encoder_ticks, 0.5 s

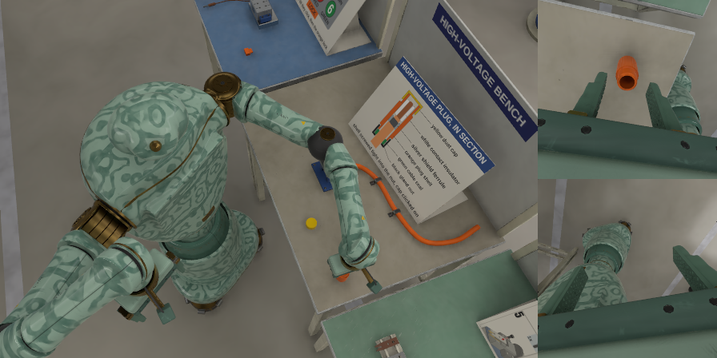R joints 150 58 -93 117 -104 146 -172, 318 -262 1233, 0 0 -100, 0 -100 0, 110. L joints 98 10 -86 59 124 -113 49, 601 73 962, 0 0 -100, -60 -80 0, 51. Torso joints 291. Base. Camera 622 -246 2075, -29 34 -90, 81 58 -4
3758,2713,989,3381,860,3713,93,110,3158,2167,1065,2723,3457,767,2602,51,291,0,0,2048

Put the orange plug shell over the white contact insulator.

3758,2714,989,3381,860,3713,93,110,3121,2179,1062,2744,3410,807,2592,51,291,0,0,2048
